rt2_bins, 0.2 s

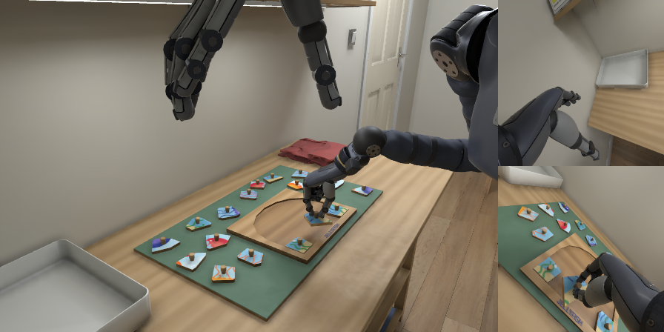R 287 -373 83, 1 0 -100, 87 -50 1, 1, tips 15 34 124, 16 58 126, 7 44 67, -10 41 59, -21 41 54. L 507 138 483, 0 0 -100, -100 0 0, 96, tips 15 12 123, 21 -106 124, 4 -106 125, -13 -107 122, -28 -104 102. Base. Camera 549 436 543, -10 -92 -37, -99 11 -1

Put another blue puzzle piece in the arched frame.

0 116 114 128 128 129 65 255 128 128 128 128 128 128 128 128 128 128 128 128 128 128 128 128 128 128 128 128 128 0 128 128 128 128 128 128 128 128 128 128 128 128 128 128 128 128 128 128
